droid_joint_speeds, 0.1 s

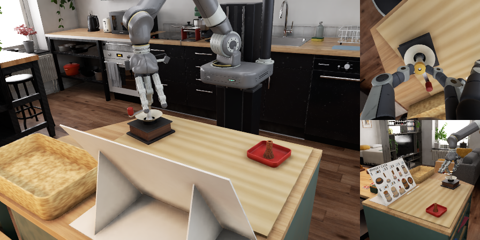R joints 28 26 29 99 -33 69 -68, 600 -39 156, 0 1 -100, 56 83 1, 24, tips 0 -25 175, 30 126 155, 0 22 178, -30 111 168. Torso joints 787. Base. Camera 1361 703 534, -72 -56 -41, -59 80 -6

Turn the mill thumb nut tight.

[-0.32, -0.08, -0.40, 0.02, 0.22, -0.07, 1.85, 0.94, 0.000, 0.000, 0.000, 0.000, 0.000, 0.000, 0.000, 0.000, 0.000, 0.000, 0.000, 0.000, -0.001, 0.000, 0.000, 0.00]
